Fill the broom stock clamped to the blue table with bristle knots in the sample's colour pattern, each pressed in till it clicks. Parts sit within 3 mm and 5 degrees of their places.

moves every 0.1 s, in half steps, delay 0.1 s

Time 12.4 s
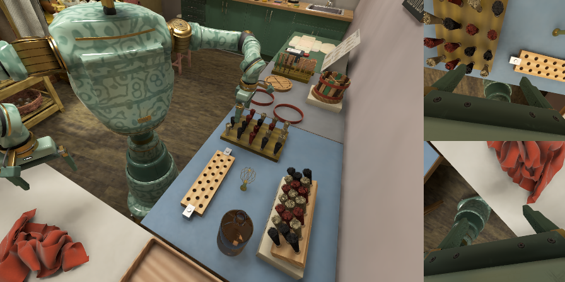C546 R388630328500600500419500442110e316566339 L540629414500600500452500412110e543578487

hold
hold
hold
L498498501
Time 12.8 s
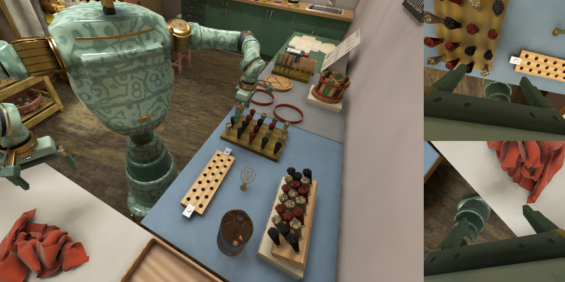C546 R388630328500600500419500442110e316566339 L540629414500600500452500412110e543578487

hold
hold
L503518505500500500460
L505538509500500500460
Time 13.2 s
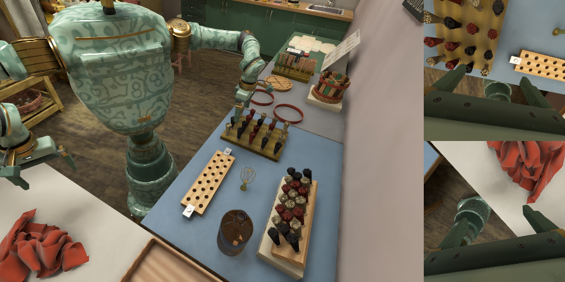C546 R388630328500600500419500442110e316566339 L540629414500600500452500412110e543578487

L510556513500500500460
L511566515
L511564515
L510554513500500500460
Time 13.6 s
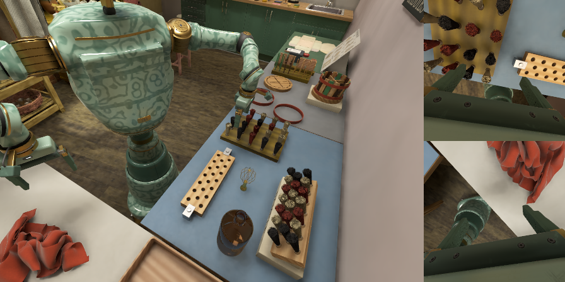C546 R388630328500600500419500441110e316566339 L542641417500600500452500412098e542580490

L506538510500502500472
L504526507
L502512503
hold
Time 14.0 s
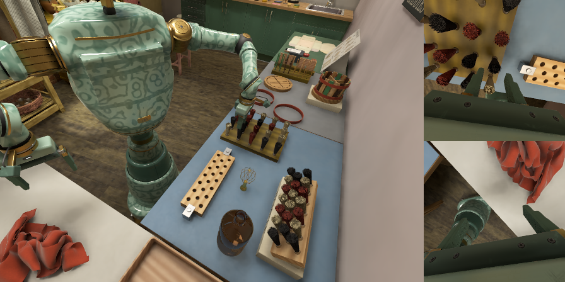C546 R388630328500600500419500442110e316566339 L543650419500600501451500413042e542582491

hold
hold
hold
L498526501
L497550499
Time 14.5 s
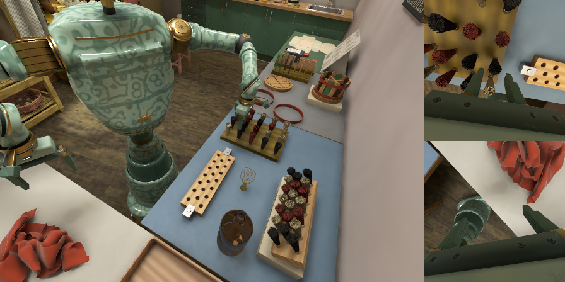C546 R388630328500600500419500442110e316566339 L543651419500600500451500413042e542582491

L497550499
L500534500
L500516500
L498504501
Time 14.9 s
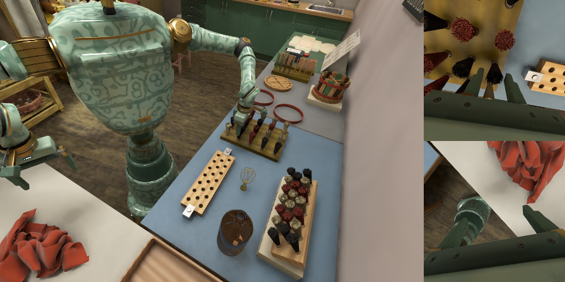C546 R388630328500600500419500441110e316566339 L543660419500600501451500413042e541586490

hold
L500498500497500499460
L500498500498500501460
L500498500500500500467
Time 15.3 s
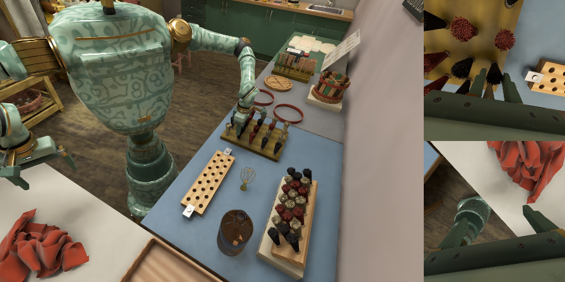C546 R388630328500600500419500442110e316566339 L543660419500600500451500413025e541586490

L500500500
hold
hold
L498472501
L498442501
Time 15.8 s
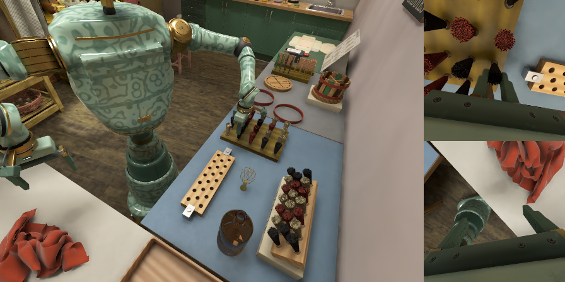C546 R388630328500600500419500442110e316566339 L543660419500600500451500413024e541586490

L497416495
L490406487
L482410464
L471424443
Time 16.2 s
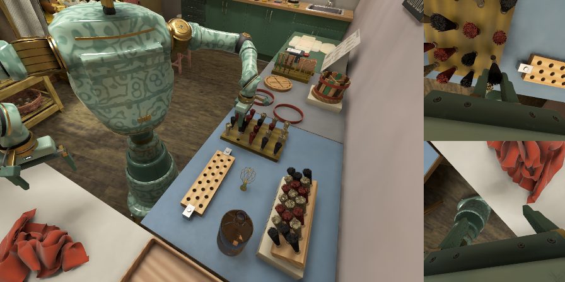C546 R388630328500600500419500442110e316566339 L542644418500600499451500413024e542581491

L461452421
L454478409
L453494403
L453498403
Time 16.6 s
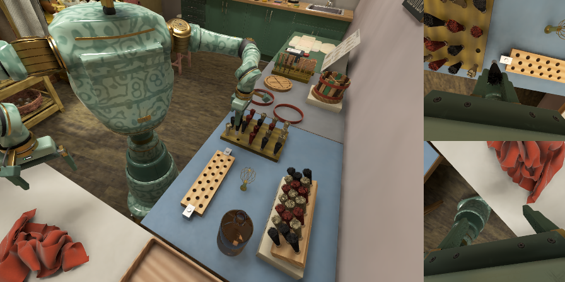C546 R388630328500600500419500442110e316566339 L534633402500600500451500413024e545583474

L451498404
L451498404
L451500404
L453500403
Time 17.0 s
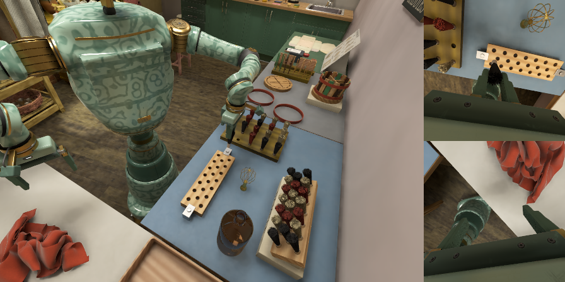C546 R388630328500600499419500442110e317566339 L524633381500600501451500413024e544585451

L453498403
L453500403
L453500403
L453500403e439504411
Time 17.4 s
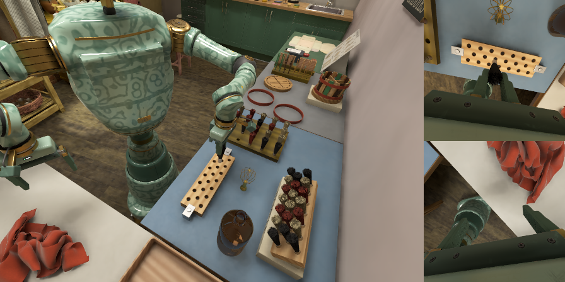C546 R388630328500600500419500442110e317566339 L513633360500600501451501413024e536585429

L453498403497498499500e430502411
L453504403
L459524410
L469548423
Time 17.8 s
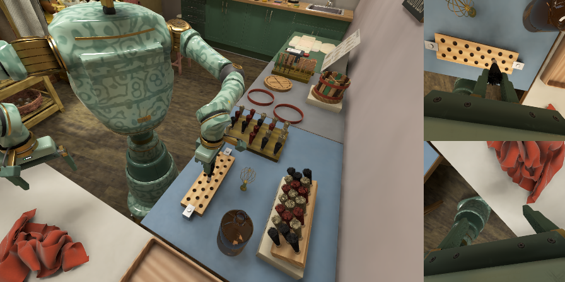C546 R388630328500600500419500442110e317566339 L502633340499600501452501412024e521584410

L486566448
L497572471496502498500
L504560486
L504542495497500499500
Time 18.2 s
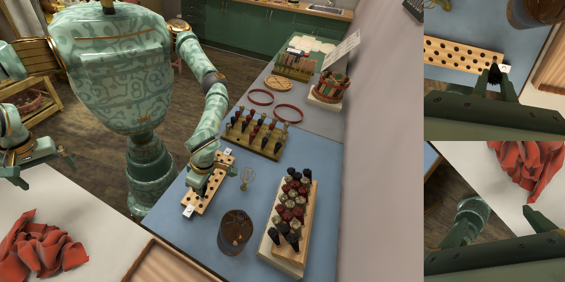C546 R388630328500600500419500441110e317566339 L498646328500600501452501412024e506588400

L503522498
hold
hold
hold
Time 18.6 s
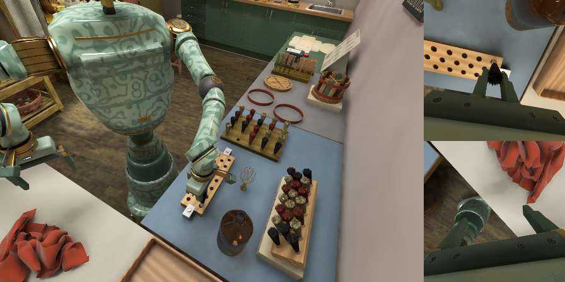C546 R388630328500600500419500442110e316566339 L498651327500600500452500412024e504591400

L501500502
hold
L501500502
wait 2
L499498503
hold
L499500503
L494512506
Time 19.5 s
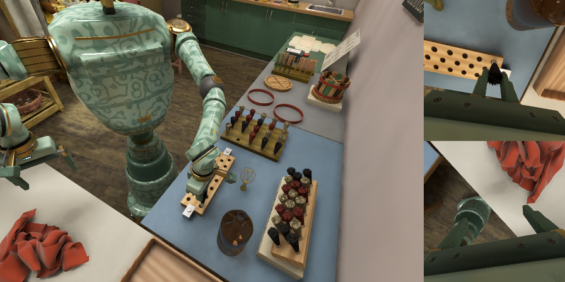C546 R388630328500600500419500442110e316566339 L498651328500600500452500412024e505591400

L489522509
L492522507
L498518504
L500524500
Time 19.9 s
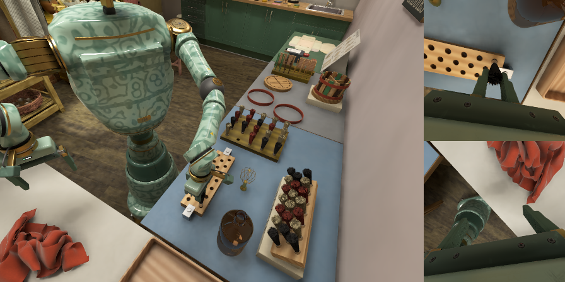C546 R388630328500600500419500442110e316566339 L497655329500600500452500412024e505593401

L501534502
L499530503
L499524503
L498524501
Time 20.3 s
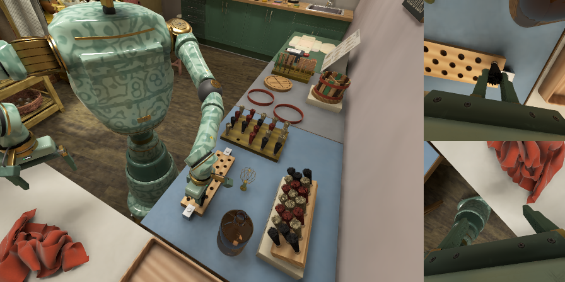C546 R388630328500600499419500441110e317566339 L497659329500600500452499412024e503595401

L498526501
hold
hold
L499510503
L499498503
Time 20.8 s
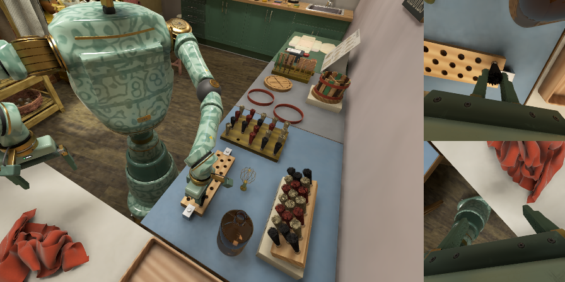C546 R388630329500600499419500441110e317566339 L497659329500600500452500412024e503595400

L498494501
hold
hold
hold
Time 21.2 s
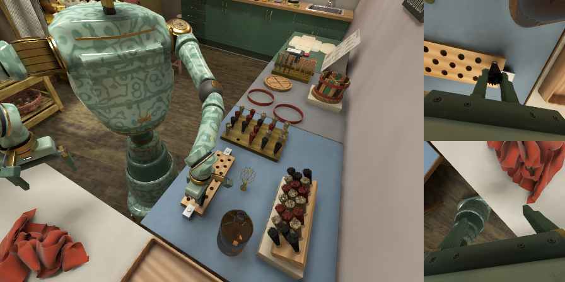C546 R388630328500600500419500442110e316566339 L497659329500600500452500412024e504595401

L498494501500500500510
L498494501500500500506
hold
hold
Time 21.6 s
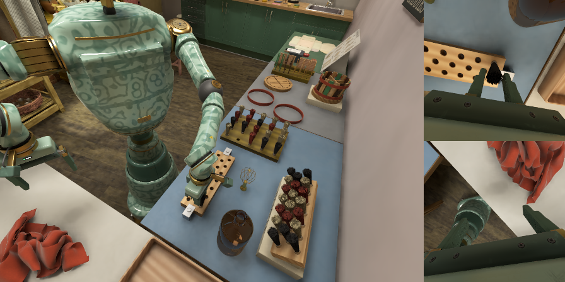C546 R388630328500600500419500442110e316566339 L497659329500600499452499412030e504595401

L502494503
L502468508
L503444517500500500512
L512450549
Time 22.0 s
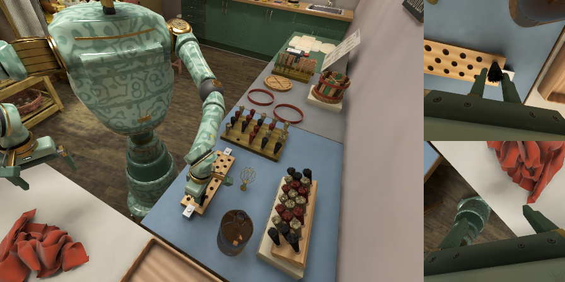C546 R388630328500600500419500442110e316566339 L497656329500600500452500412030e506594402

L525470583
L532492604503500501500
L533504608
L530508607
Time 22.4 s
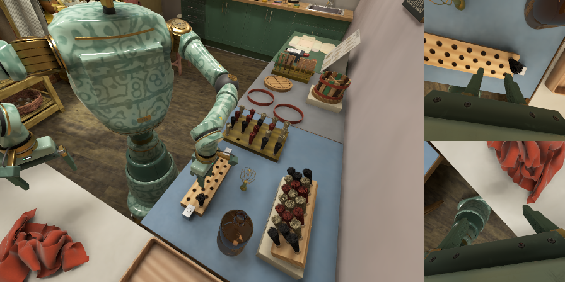C546 R388630328500600500419500441110e316566339 L502648343500600499452499412042e522594414

L529506606
L529508606
L532508606
L532508606
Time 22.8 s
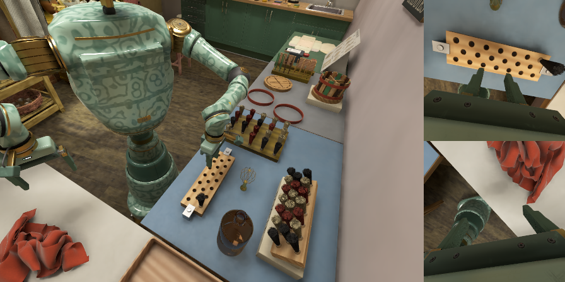C546 R388630328500600500419500442110e316566339 L509649365501600499452499412042e535595434

L532506604
L531506605504500502500
L531506605
L531506605
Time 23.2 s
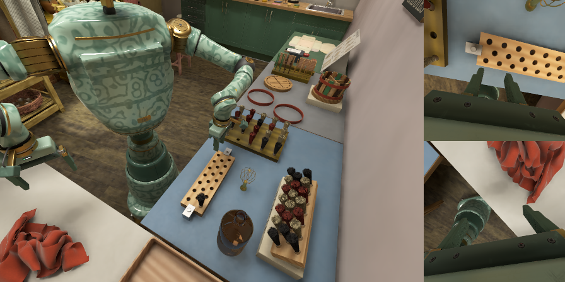C546 R388630328500600500419500442110e316566339 L516650387500600499452499412042e542594456

L532506604
L531506602
L530504600
L526502589
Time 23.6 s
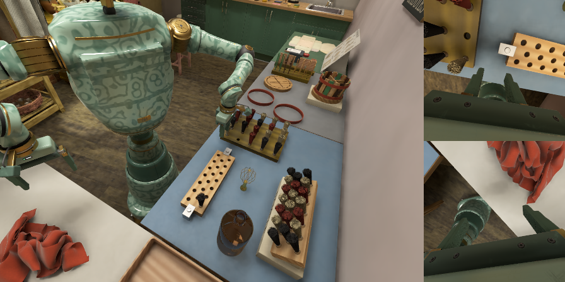C546 R388630328500600500419500442110e316566339 L523651408500600500452500412042e543589479

L523502575
L518502554
L512502537
L506502518
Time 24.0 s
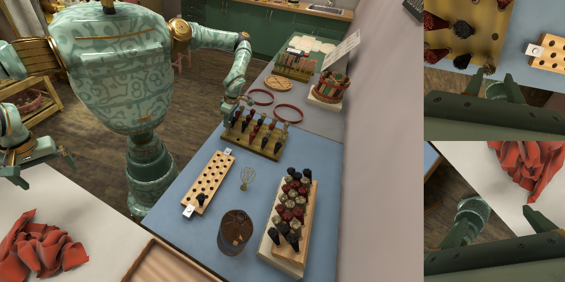C546 R388630328500600500419500442110e316566339 L528652425500600500452500413042e540581495

hold
hold
hold
L500498500
L500502500
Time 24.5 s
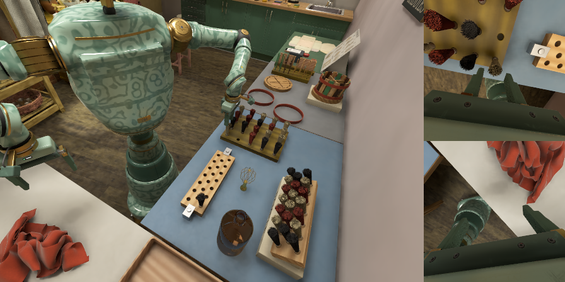C546 R388630328500600500419500442110e316566339 L529652427500600500452500412042e540579497

L502518499
L502536496
L502536496
L502528499
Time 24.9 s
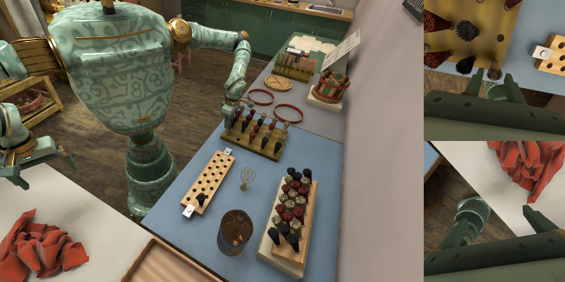C546 R388630328500600500419500441110e316566339 L529657426500600500452500412042e540581496

L501516502
hold
hold
L500498500500500500460
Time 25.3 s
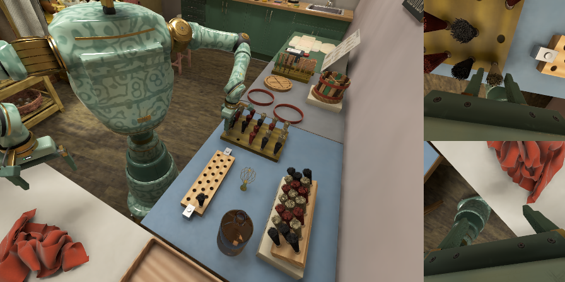C546 R388630328500600500419500442110e316566339 L529660426500600500452500412042e540583495

L500498500500500500460
L500500500500500500467
hold
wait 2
L498472501
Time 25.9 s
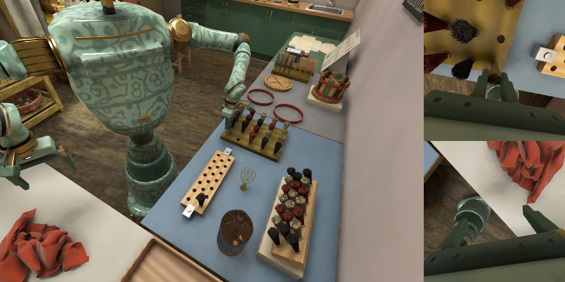C546 R388630328500600500419500442110e316566339 L529660426500600500452500412024e540583495

L497442499
L496416493
L493404483
L486408460
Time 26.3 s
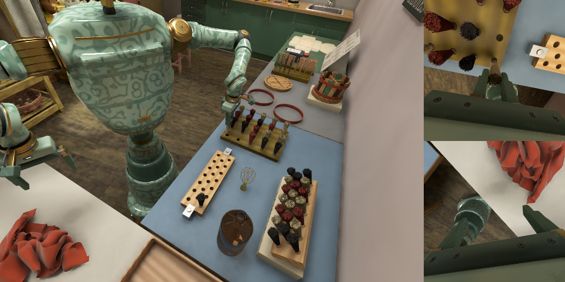C546 R388630328500600500419500442110e316566339 L529649426500600500452500412024e540579497

L479424436
L473454414
L470480400
L467494395
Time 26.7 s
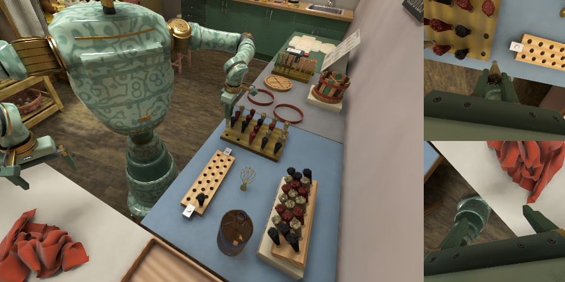C546 R388630328500600500419500442110e317566339 L525634413500600500452500412024e544581484

L466498393
L467498395497500499500
L467498395
L467498395
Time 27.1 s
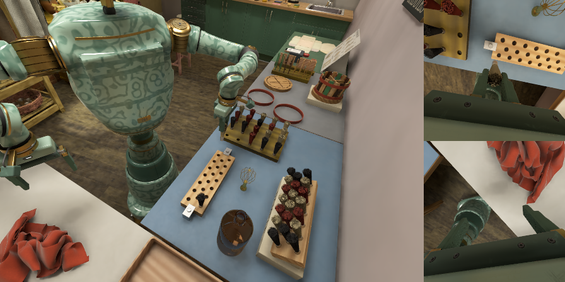C546 R388630328500600500419500442110e317566339 L518633391500600501452501412024e545585458

L466500393
L466500393
L467500395e454506402
L467498395497500499500e445508405
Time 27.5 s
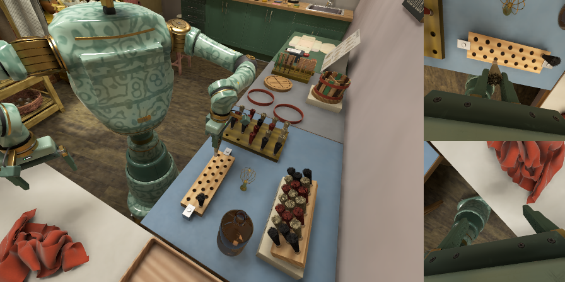C546 R388630328500600500419500442110e317566339 L510633368500600501452501412024e538586435

L468502394
L473524402
L480552417
L491570445
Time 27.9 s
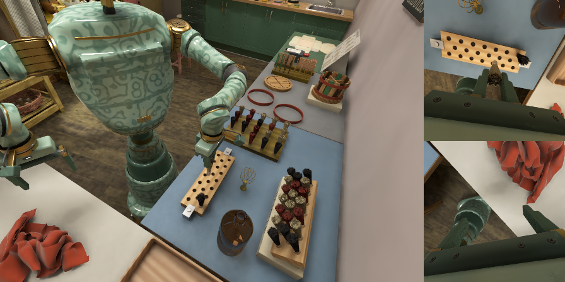C546 R388630328500600500419500442110e317566339 L503635346499600501452501412024e525587415

L499574470
L502560487
L502542496497500499500
L502522499
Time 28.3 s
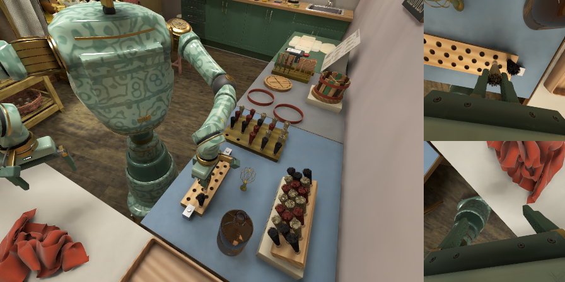C546 R388630328500600500419500441110e316566339 L501649338499600501452501412024e516594409

hold
hold
hold
L504508500
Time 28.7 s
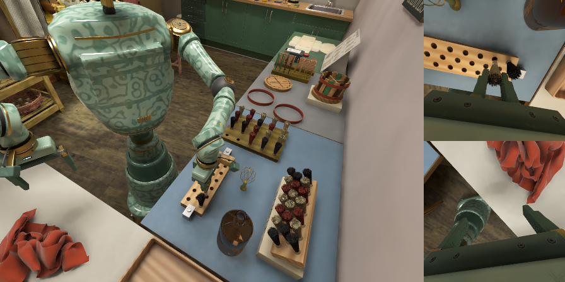C546 R388630328500600500419500442110e316566339 L501652338500600500452500412024e516596410

L506516499
L504518500
L502518499
L500524500
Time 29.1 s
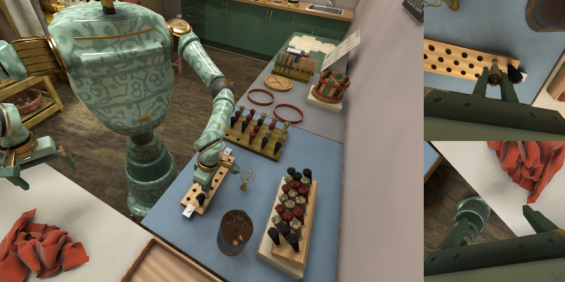C546 R388630328500600500419500442110e316566339 L502655338500600500452500412024e515597410

L500532500
L500530500
L501522502
L499522503497500499500
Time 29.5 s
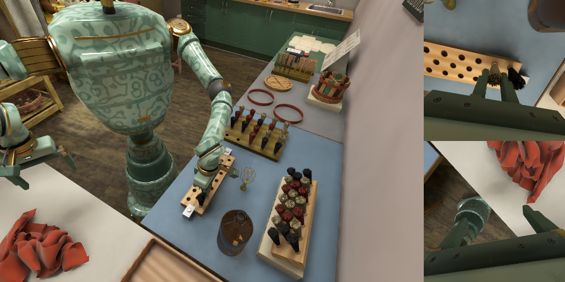C546 R388630329500600499419500441110e316566339 L503659338500600501452500412024e513599409

L499524503
hold
hold
L499510503
L499496503
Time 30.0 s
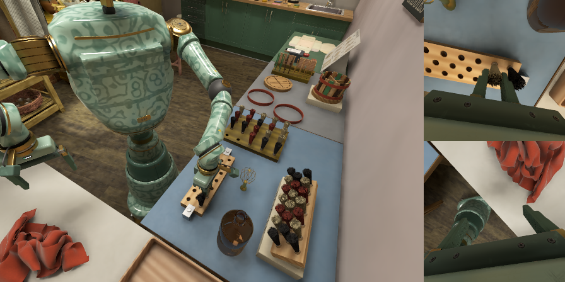C546 R388630329500600500419500442110e317566339 L503659338500600500452500412024e514599409

L499494503
hold
hold
hold
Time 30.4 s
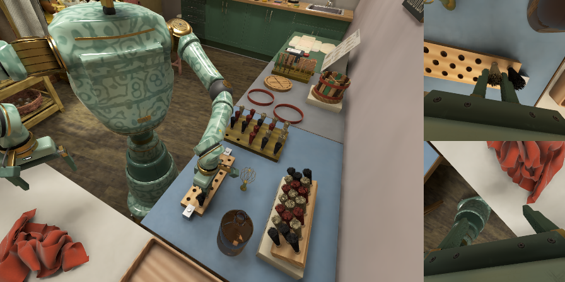C546 R388630328500600500419500442110e316566339 L503659338500600500452500412024e514599410

L499494503500500500510
L499494503500500500506
hold
hold
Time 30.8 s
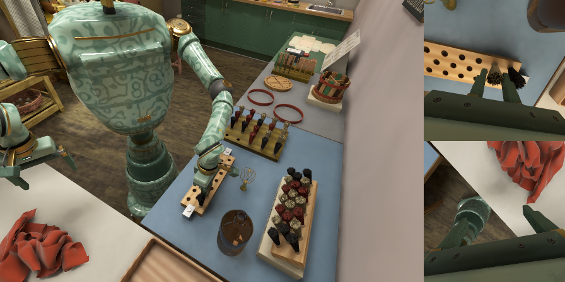C546 R388630328500600500419500442110e316566339 L503659338500600500452500412030e514599410

L500494500
L502468503
L506442515500500500512
L527448542
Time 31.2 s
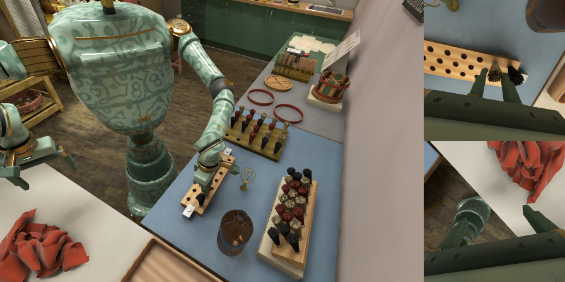C546 R388630328500600500419500442110e316566339 L503654338500600499452500412034e515598410

L550470570
L562492587
L561502589
L561506589503500501500
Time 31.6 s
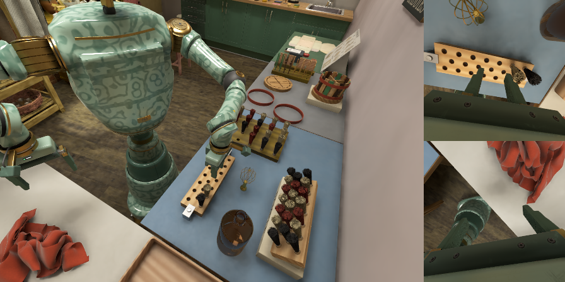C546 R388630328500600500419500441110e316566339 L513649352500600499452499412042e528596422

L561506589
L563506588e538506589
L563506588501500502500
L563506588
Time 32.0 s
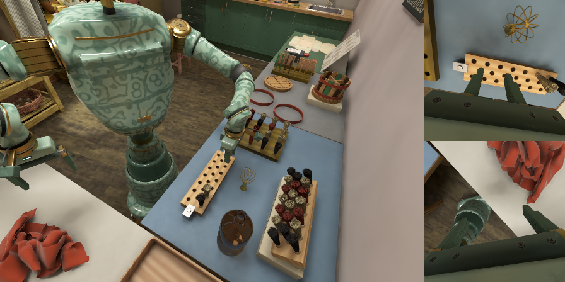C546 R388630328500600500419500442110e316566339 L527650371500600499452499412042e538596441

L562504587
L562504587
L559506586
L561506585
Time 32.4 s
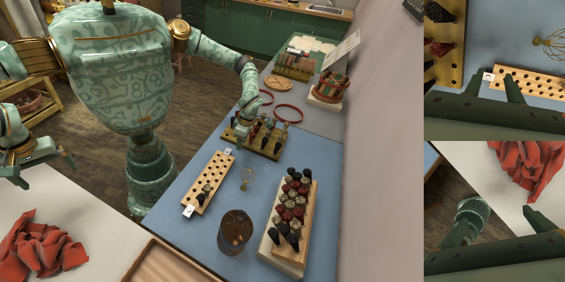C546 R388630328500600500419500442110e316566339 L541651389500600499452499412042e542595460

L560504583
L555502575
L543504563
L532502546
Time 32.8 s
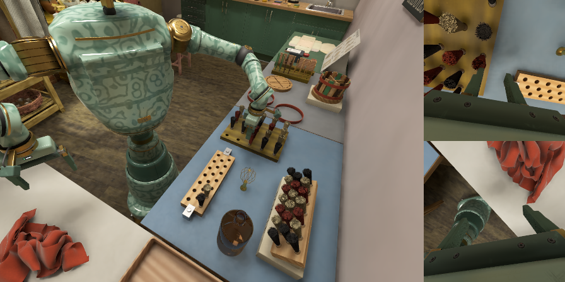C546 R388630328500600500419500442110e316566339 L553652406500600499452499412042e543591477

L523500531
L511500515
hold
L500500500
